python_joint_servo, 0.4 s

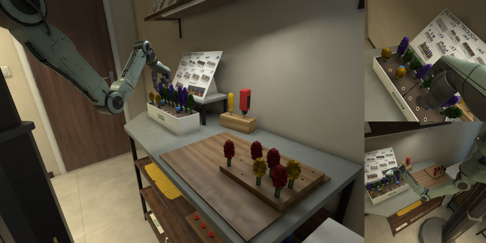R joints 12 30 103 -6 -96 7, 705 -136 234, 1 0 -100, 93 -37 1, 35, tips 19 19 148, 20 93 150, 8 53 88, -13 49 78. Torso joints 693. Base. Camera -368 -574 446, 89 27 -35, 27 -96 -8
arm.servo_j([0.211, 0.527, 1.801, -0.103, -1.674, 0.127])
arm.gripper.move(0.035)
arm.move_thumb(0.019, 0.019, 0.148)
arm.move_index(0.020, 0.093, 0.150)
arm.move_middle(0.008, 0.053, 0.088)
arm.move_ring(-0.013, 0.049, 0.078)
torso.move(0.693)
base.move(0.000, 0.000, 0.000)

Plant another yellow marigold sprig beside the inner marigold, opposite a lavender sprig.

arm.servo_j([0.436, 0.416, 1.984, 0.045, -1.757, -0.053])
arm.move_middle(0.008, 0.053, 0.089)
arm.move_ring(-0.013, 0.048, 0.080)
